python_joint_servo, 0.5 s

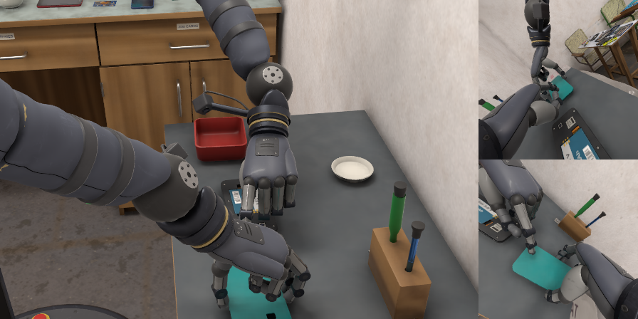R joints 55 58 -104 93 14 -25 74, 487 -299 902, 0 1 -100, 97 25 0, 68, tips 15 6 124, 24 88 125, 6 88 125, -10 42 56, -22 41 51. L joints 53 -1 -101 44 -32 28 82, 483 -167 900, 1 -35 -94, -2 94 -35, 0, tips 32 -78 94, 29 -110 121, 5 -40 64, -10 -37 59, -22 -38 55. Torso joints 921. Base. Camera 509 -868 1489, -6 83 -56, 100 7 -1
right.servo_j([0.954, 1.019, -1.809, 1.624, 0.241, -0.430, 1.290])
right.gripper.move(0.068)
right.move_thumb(0.015, 0.006, 0.124)
right.move_index(0.024, 0.088, 0.125)
right.move_middle(0.006, 0.088, 0.125)
right.move_ring(-0.010, 0.042, 0.056)
right.move_little(-0.022, 0.041, 0.051)
left.servo_j([0.921, -0.015, -1.761, 0.769, -0.565, 0.489, 1.427])
left.gripper.move(0.000)
left.move_thumb(0.032, -0.078, 0.094)
left.move_index(0.029, -0.110, 0.121)
left.move_middle(0.005, -0.040, 0.064)
left.move_ring(-0.010, -0.037, 0.059)
left.move_little(-0.022, -0.038, 0.055)
torso.move(0.921)
base.move(0.000, 0.000, 0.000)

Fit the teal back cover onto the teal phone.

right.servo_j([0.961, 1.023, -1.812, 1.631, 0.249, -0.435, 1.285])
right.gripper.move(0.053)
right.move_thumb(0.016, 0.016, 0.124)
right.move_index(0.023, 0.082, 0.125)
right.move_middle(0.006, 0.082, 0.125)
right.move_ring(-0.010, 0.042, 0.057)
right.move_little(-0.021, 0.040, 0.052)
left.servo_j([0.951, 0.023, -1.781, 0.844, -0.567, 0.464, 1.463])
